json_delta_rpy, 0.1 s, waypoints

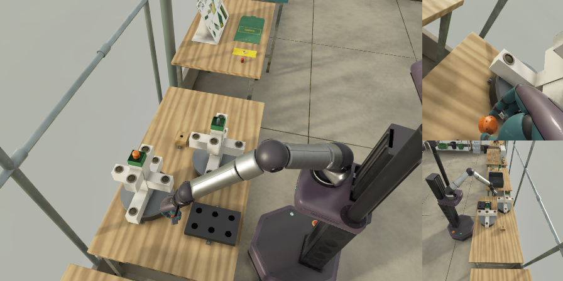R 582 361 172, -20 -3 -98, 97 14 -21, 14, tips 15 27 124, 15 67 125, 7 44 68, -10 41 60, -21 40 55. Base. Camera 238 796 1359, 25 -58 -78, -91 -41 2

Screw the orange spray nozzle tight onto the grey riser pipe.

{"arm": {"position": {"x": 2.4, "y": -30.2, "z": 71.0}, "rotation": {"roll": 0.0, "pitch": 0.1, "yaw": 8.5}, "grip": 0.00, "thumb": {"thumb_x": 0.9, "thumb_y": 4.4, "thumb_z": -1.0}, "index": {"index_x": 1.3, "index_y": -4.6, "index_z": -1.1}, "middle": {"middle_x": -0.1, "middle_y": 0.0, "middle_z": 0.9}, "ring": {"ring_x": 0.7, "ring_y": -0.7, "ring_z": 0.5}, "little": {"little_x": 0.5, "little_y": 0.0, "little_z": 0.1}}, "base": {"forward": -0.2, "left": -0.7, "turn_left": 0.0}}
